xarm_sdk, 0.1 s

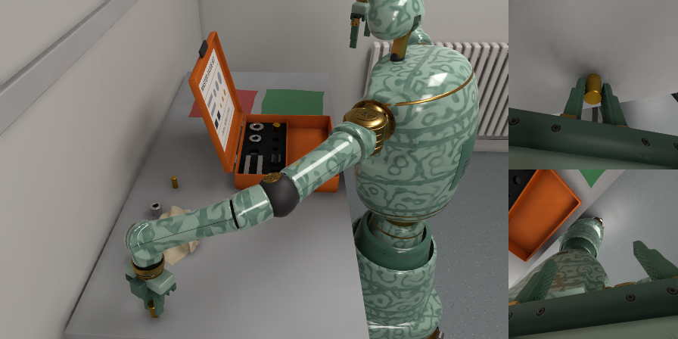R 294 -187 367, 0 0 -100, 0 -100 0, 110. L 359 787 30, -1 14 -99, -100 -1 1, 23. Base. Camera -151 1086 861, 45 -64 -62, -83 -56 -2
right.set_servo_cartesian([293.8, -187.3, 366.6, -180.0, 0.1, 0.0])
right.set_gripper_position(850)
left.set_servo_cartesian([358.9, 787.1, 30.0, 179.6, 8.2, -89.2])
left.set_gripper_position(179)
base.move(0.0, 0.0, 0.0)

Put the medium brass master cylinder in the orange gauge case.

right.set_servo_cartesian([293.8, -187.5, 366.6, -180.0, 0.1, 0.0])
left.set_servo_cartesian([358.7, 785.9, 32.4, 179.6, 8.2, -89.3])
left.set_gripper_position(3)
